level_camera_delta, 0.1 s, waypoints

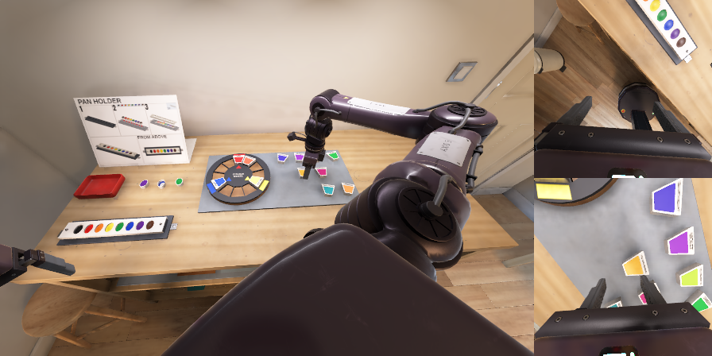R 168 547 496, 0 100 0, 32 0 95, 61. L -447 396 47, 0 100 0, 72 0 69, 110. Base. Head -44 50. Camera 623, 0 77 64, 100 0 0

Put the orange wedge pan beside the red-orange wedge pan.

R609502460500503500500 L500500500500500500500 B500500500 E500500
